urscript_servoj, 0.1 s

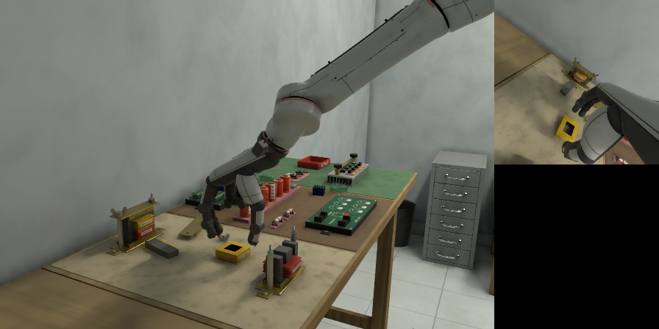R joints -16 24 103 -40 26 43, 701 159 57, -2 0 -100, 100 -9 -2, 73, tips 21 20 177, 34 114 178, 9 114 178, -14 57 94, -30 55 84. Torso joints 440. Camera 278 922 409, 44 -87 -23, -89 -46 1
servoj([-0.2834, 0.4163, 1.7989, -0.7053, 0.4523, 0.7448])
rq_move(119)
set_thumb([0.021, 0.020, 0.177])
set_index([0.034, 0.114, 0.178])
set_middle([0.009, 0.114, 0.178])
set_ring([-0.014, 0.057, 0.094])
set_little([-0.030, 0.055, 0.084])
set_torso([0.440])

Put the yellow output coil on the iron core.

servoj([-0.2841, 0.4164, 1.8113, -0.7472, 0.4309, 0.8012])
set_ring([-0.014, 0.057, 0.093])
